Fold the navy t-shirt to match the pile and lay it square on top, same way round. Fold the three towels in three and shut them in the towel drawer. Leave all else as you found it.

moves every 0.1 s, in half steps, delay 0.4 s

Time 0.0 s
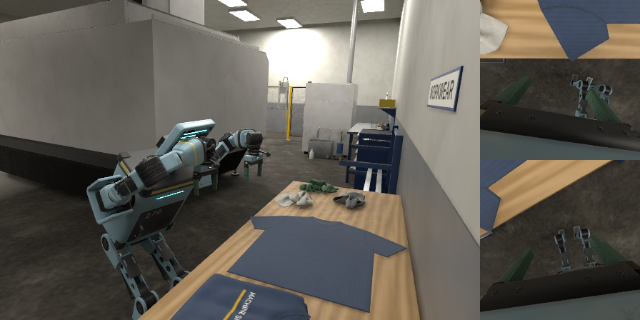C512 R461617587500600500438500421110e418579525 L519620654500600501438500421110e483579721

hold
R495500475498500498500 L506488499498498498500
R488498438497498496500 L519472496497492496500
R483496413497498496500 L525460495497490494500
R484494407497498496500 L525458493497490494500
R485490413495496493500 L525458495495490493500
R484488417495496493500 L525458495495490493500
R484486419495498495500e447504457 L525456495495490493500
R486486420495498495500 L525454493495490493500
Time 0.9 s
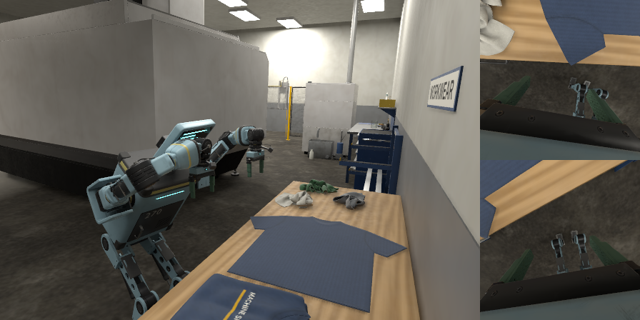C512 R458616573503600498439500421110e412580516 L523613653503600499443501418110e482576720

R488484424495498493500 L523454495495490493500
R487482428495498493500 L521454493497490494500
R489480430495498493500 L521454493497490494500
R491478432495496493500 L521452493497490492500
R490472434495494493500 L521452493497490492500
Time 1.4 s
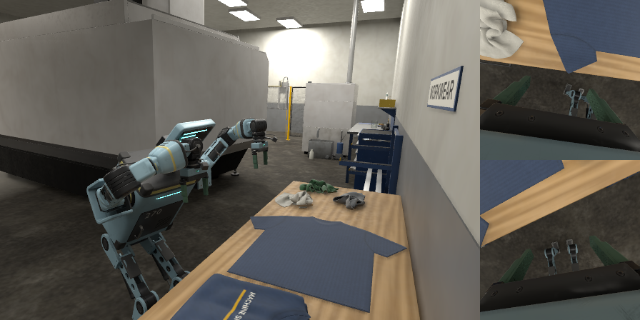C512 R454613550510599494442500419110e399583503 L530601652510599494451500413110e481570716

R490466436495494493500 L521452491497490494500
R492460438493496491500e463494489 L519452490497490494500
R492456438493496491500e465490493 L519450492497490492500
R492452440495494493500e470490496 L519448492497490492500
R491446442495494493500 L519450492499490494500
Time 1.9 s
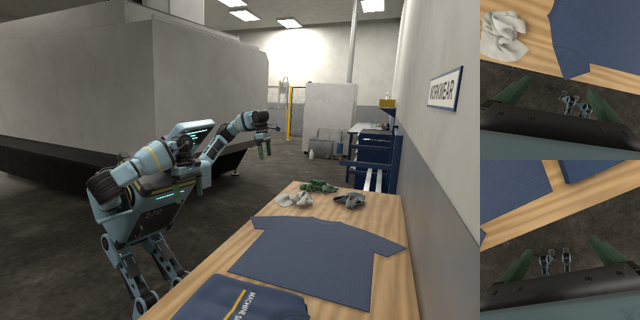C512 R451606531517598490445501417110e387586496 L536588649517598493459500409110e479564709

R493442445495494491500 L519450490499492494500
R495438447495496491500 L519448490497492494500
R494434451495496491500 L517446492497490492500e509490465
R494430453493494491500 L519446494497490492500e511492463
R496428453493494493500e492466517 L519448492497490494500e508486457
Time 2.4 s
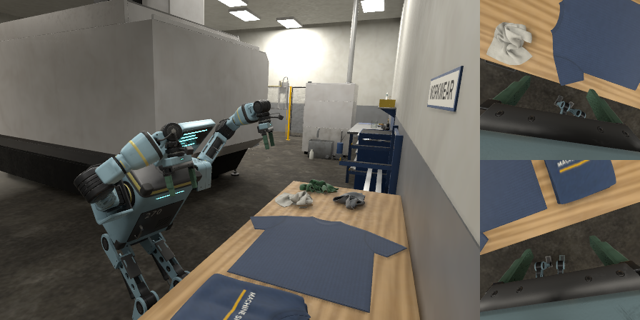C512 R449593515525596486449500414110e379584494 L541574647524597492468501405110e478557700

R496426455495496493500e491458523 L517446490499490494500e512490451
R496444469497496494500e493470519 L511460493499492494500e517498464
R500476488 L506484499
R502496498
hold
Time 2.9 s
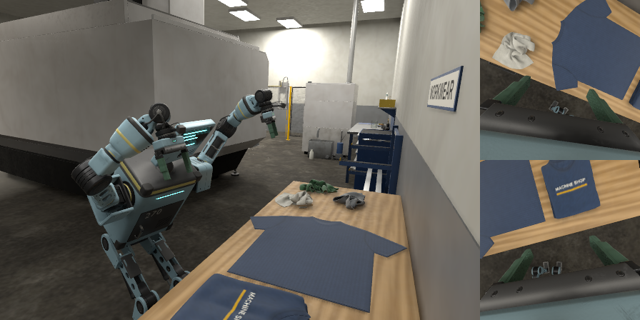C512 R447574502532593483454500411110e376578497 L546559644531595492476500403110e480553689

hold
B505501504
B516505515
B531510528
B544514540
